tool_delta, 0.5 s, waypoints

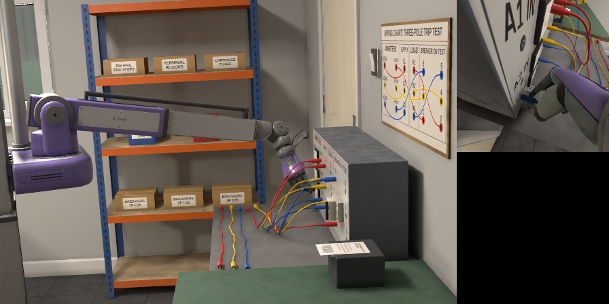R 254 527 2097, 45 88 13, -4 17 -98, 0, tips 12 36 121, 17 61 122, 7 33 70, -8 30 65, -18 31 57. Base. Camera 1391, -1 18 98, 100 5 0

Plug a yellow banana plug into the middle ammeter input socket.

R500500501500501499509t503491501i498507501m500501508r500500506l500501511 B500500500
